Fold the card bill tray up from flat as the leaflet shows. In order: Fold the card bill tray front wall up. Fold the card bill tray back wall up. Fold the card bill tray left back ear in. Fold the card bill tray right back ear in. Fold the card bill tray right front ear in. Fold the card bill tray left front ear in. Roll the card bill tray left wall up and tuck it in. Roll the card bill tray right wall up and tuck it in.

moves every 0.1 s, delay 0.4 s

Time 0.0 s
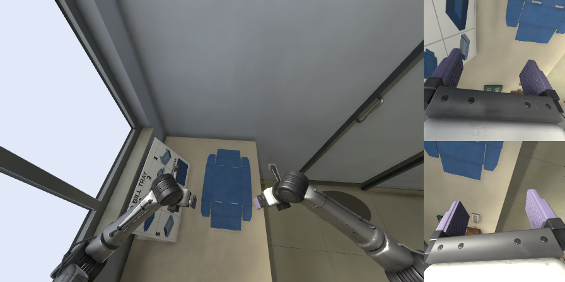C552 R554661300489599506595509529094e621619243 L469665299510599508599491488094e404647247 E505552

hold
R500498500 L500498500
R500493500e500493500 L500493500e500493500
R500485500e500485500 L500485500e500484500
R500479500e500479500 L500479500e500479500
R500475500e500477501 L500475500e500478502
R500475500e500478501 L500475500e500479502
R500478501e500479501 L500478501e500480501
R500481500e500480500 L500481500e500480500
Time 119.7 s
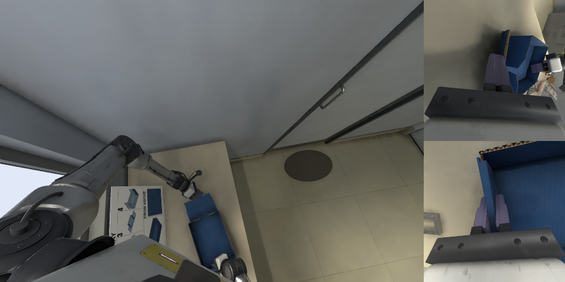C568 R504743177457588481462501592009e557644137 L484737259569562462527429435000e417636291 E523569

L508484485500500500538
L511483477
L513486471500500499540
L513491470500500499540
L511495472500500500538
L511499473
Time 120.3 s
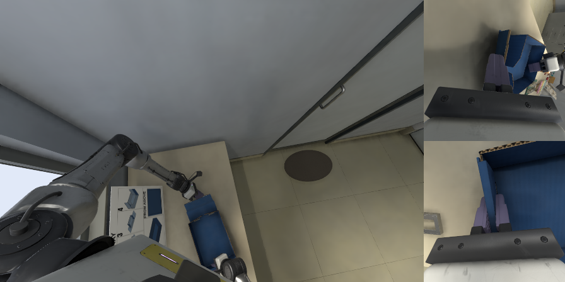C568 R504743177457588480462502592009e556644137 L485733257568562462528430435000e415635292 E523569

L511502474
L509504478
L507506483501500500495
L504507491504500501500
L500508499507500503486
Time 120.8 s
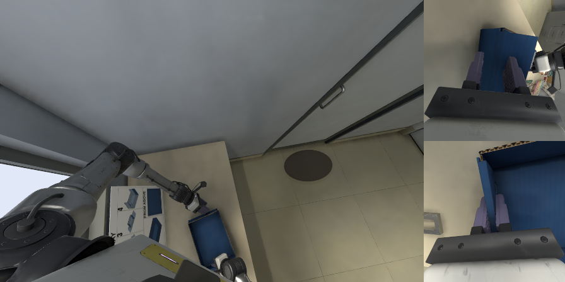C568 R504742177457588480462502592009e556644138 L492729241568562461527429435039e411640285 E523569

L498508503510499504500
L497508504511499505500
L498509503510500504500
L497510504509500504500
L498510503510500504500e493508477
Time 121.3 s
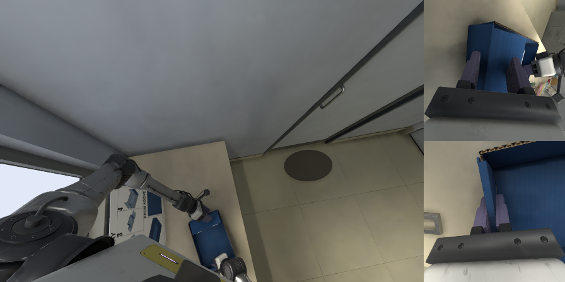C568 R504743177457588480462502592009e556644138 L495732234567565464528433432040e411645276 E523569

L498510502511500505493e493509472
L499510499514500506500e494510468
L499510499516500507500e496510464
L499510500517500507500
L499510501518500507500
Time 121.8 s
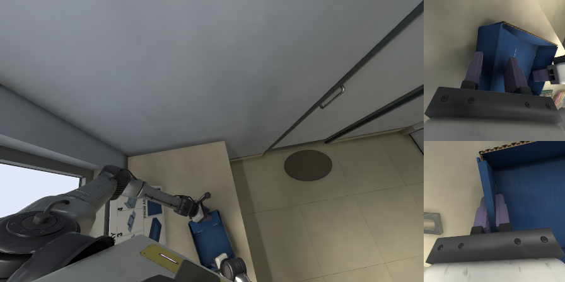C568 R504743177457588480462502592009e556644138 L495736234563574476532447422036e407649266 E523569

L499510500517499507497
L499509501516499507500
L498506501515500506500
L498503502513500505500
L498502503508499503500
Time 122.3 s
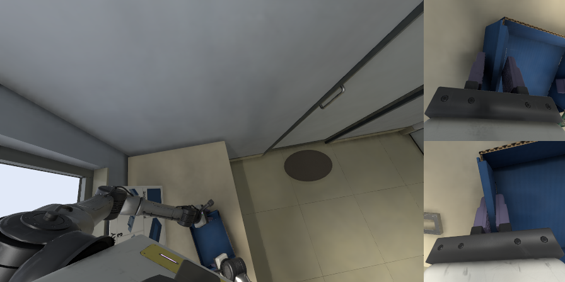C568 R504743177457588480462502592009e556644138 L496740233554584498537474411030e405653248 E523569

hold
L498500504501500501504
L498500503500500501472
hold
hold
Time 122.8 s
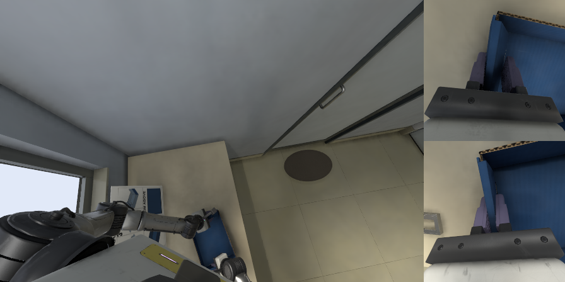C568 R504743177457588480462502592009e556644138 L495742233545587519539499408028e408656236 E523569

hold
hold
hold
L500501501501500500490
L501501498
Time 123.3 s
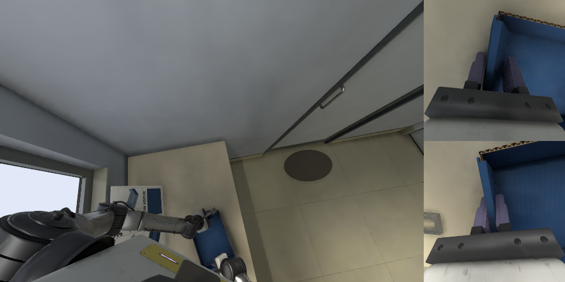C568 R504743177457588480462502592009e556644138 L495742233545587519539500408032e408656236 E523569

L501501499500500500500
hold
hold
hold
hold
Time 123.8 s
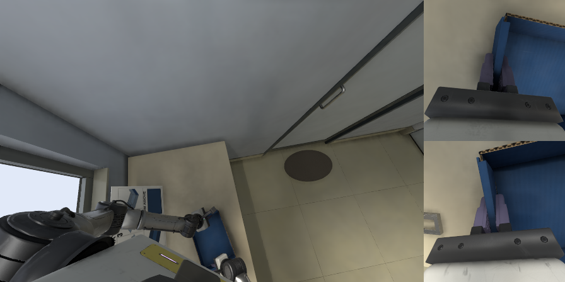C568 R504743176457588480462502592009e556644138 L495742235545587519538500408009e407655237 E523569

hold
L500503500
L500506500
L500509500
L500510500
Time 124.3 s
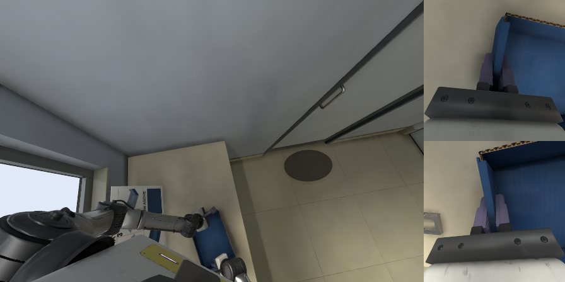C568 R504743176457588480462502592009e556644138 L495742235545587519538500408010e407655237 E523569

L500511500
L500512500
L501512500
L501512500
hold
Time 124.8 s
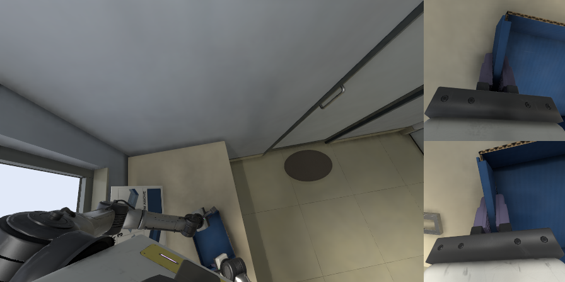C568 R504743176457588480462502592009e556644138 L495743235544588518538500408010e408656237 E523569

hold
hold
L502510501
hold
hold
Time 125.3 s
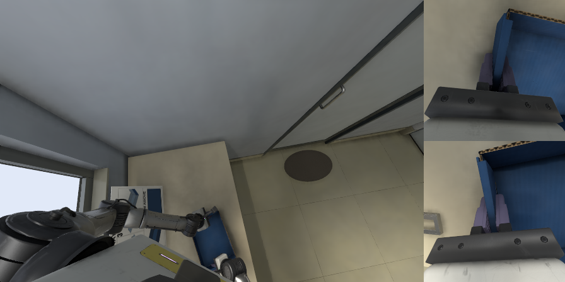C568 R504743176458588480462502592009e556644138 L494744234540590517538500408010e409656238 E523569

R499503501499500502514 L502507501
R499501501501500502500 L502505501
L502504501
hold
R499503501499500502504
R500506500499500502492
R500508500
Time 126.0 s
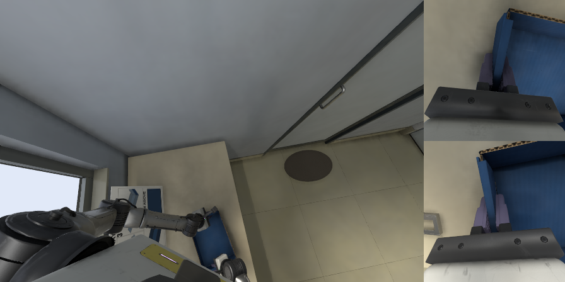C568 R504743176457588482462500592009e556644137 L494744234540590517538500408010e409656239 E523569

R500510500
R500511500
R499511500
hold
hold
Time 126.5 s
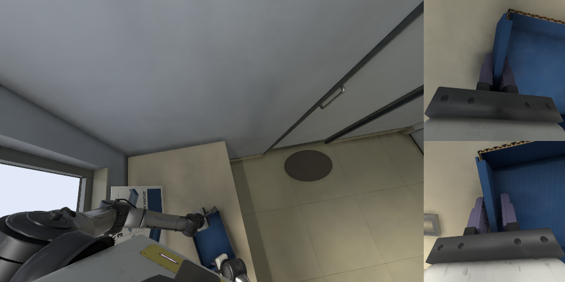C568 R504743177457589482462500592023e556644137 L494744234541590517538500408010e409656238 E523569

hold
hold
hold
R499505499499500503514 L501503501501500497514
R500501499499500500500 L501501501500500499500
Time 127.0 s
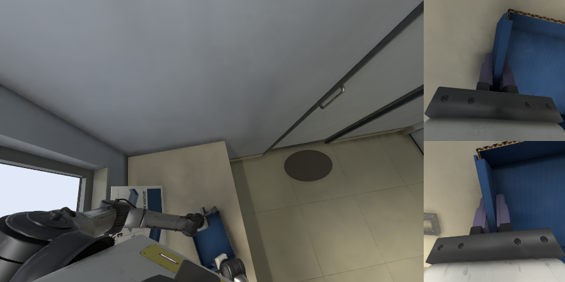C568 R505744177460590483462501592010e555644137 L494744235541590517538500408010e409656238 E523569

R499499499 L501501501501500499500
R499496500499500503540 L501497501501500498540
R500483500 L501482500
R500466500e513487486 L501466500
R500454500e515483481 L499455499
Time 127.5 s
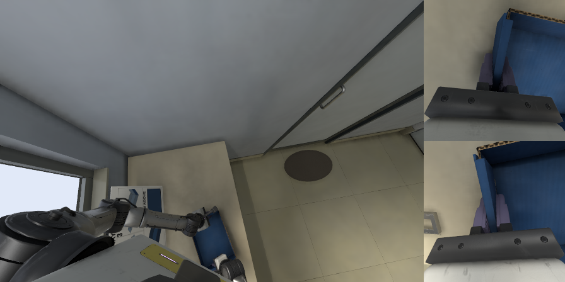C568 R505744177463591484462501592010e554644136 L494744234539591516538500408010e409656239 E523569

R503449501e515482480 L497450499
R505448502e515482482 L494448497
R507450503 L493449496
R507456503 L493456496e484492499
R506465503 L494465497
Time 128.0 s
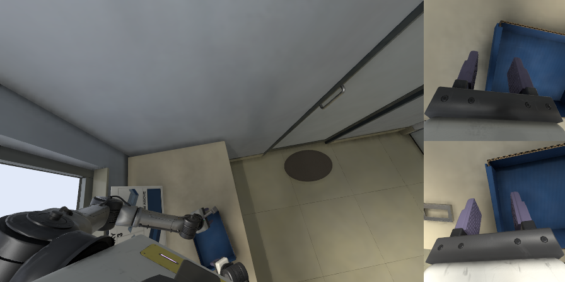C568 R505727177461590483461501592050e559639131 L494728234541590517538500408050e403654241 E523569

R504480502 L496480498
hold
hold
L500500500
hold
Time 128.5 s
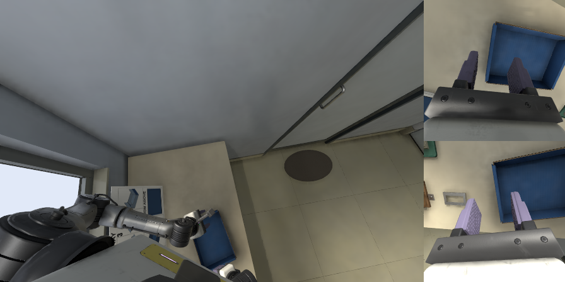C568 R508704178461590483461501592050e566630123 L490704233541590517538500408050e393649243 E523569

R500500500
hold
hold
hold
hold
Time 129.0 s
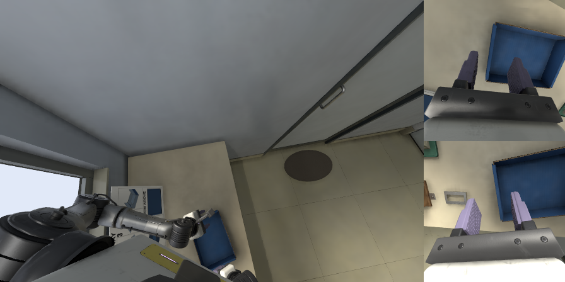C568 R508704178461590483462501592050e567630123 L490703233541590517538500408050e393649243 E523569

hold
hold
hold
hold
hold
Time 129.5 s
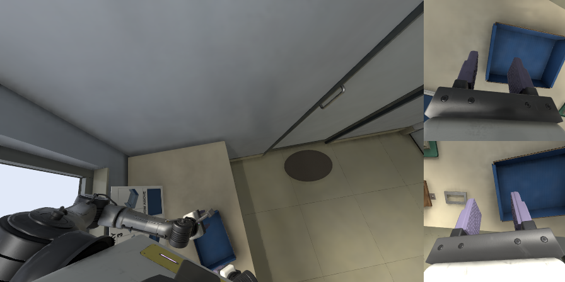C568 R508704178461590483462501592050e567630123 L490703233541590517538500408050e393649243 E523569

hold
hold
hold
hold
hold
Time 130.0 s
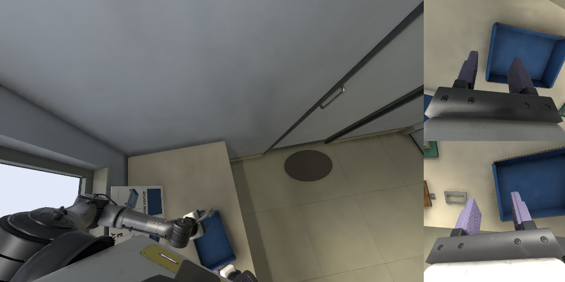C568 R508704178461590483462501592050e567630123 L490704233541590517538500408050e393649243 E523569

done
